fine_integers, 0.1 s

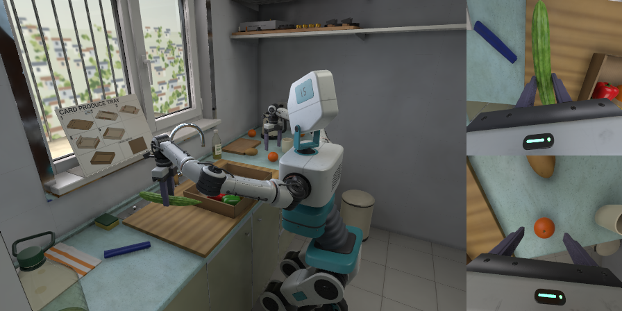R 455 -535 108, 0 0 -100, -38 -93 0, 104. L 528 385 153, 0 1 -100, 27 -96 -1, 39. Base. Camera -259 1123 761, 49 -79 -37, -86 -52 -3
45515,-53489,10849,-30801,6056,50,10426,52849,38531,15267,-31064,-4247,17,3858,0,0,0

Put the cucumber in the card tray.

45549,-53500,10894,-30795,6048,40,10426,53192,32432,17767,-30600,-7225,26,3407,-1,0,0
